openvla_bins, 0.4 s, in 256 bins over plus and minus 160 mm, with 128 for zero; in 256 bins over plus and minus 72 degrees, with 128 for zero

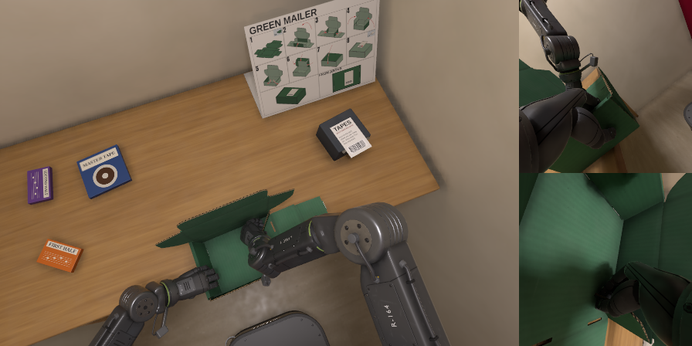R 4 176 972, 42 -8 90, -89 -24 39, 0, tips 12 30 105, 17 40 102, 3 42 104, -11 40 101, -23 42 92. L -140 305 896, 24 24 94, -89 43 12, 16, tips 13 -28 103, 18 -56 105, 3 -57 105, -10 -57 102, -23 -56 92. Base. Camera 1788, 0 -34 -94

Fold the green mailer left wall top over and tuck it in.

128 128 128 128 128 128 0 128 128 128 128 128 128 128 128 128 128 128 128 128 128 128 127 128 126 130 133 126 0 128 127 128 128 129 128 128 129 128 128 128 128 128 128 128 128 128 128
